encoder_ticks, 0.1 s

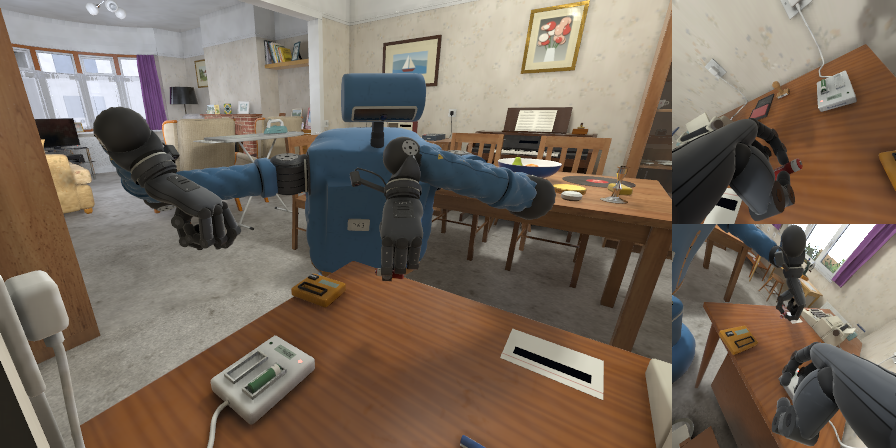R joints 100 69 -49 92 114 -94 -41, 561 -379 886, 0 0 -100, 34 94 0, 6, tips 17 30 108, 25 62 109, 6 44 75, -13 40 66. L joints 108 6 -72 99 54 -99 71, 591 -67 832, 0 1 -100, -98 22 0, 0, tips 17 -34 107, 25 -58 109, 6 -44 65, -13 -41 58. Torso joints 100. Camera 1079 -221 1108, -94 11 -33, 12 99 -1
3181,2839,1489,3099,3346,979,1580,6,17,30,108,25,62,109,6,44,75,-13,40,66,3281,2117,1231,3180,2659,922,2859,0,17,-34,107,25,-58,109,6,-44,65,-13,-41,58,100

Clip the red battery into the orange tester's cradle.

3178,2839,1488,3100,3346,982,1578,7,17,29,108,25,62,109,6,44,75,-13,41,66,3282,2059,1222,3167,2660,938,2858,1,18,-37,106,25,-54,108,6,-44,65,-13,-41,58,102
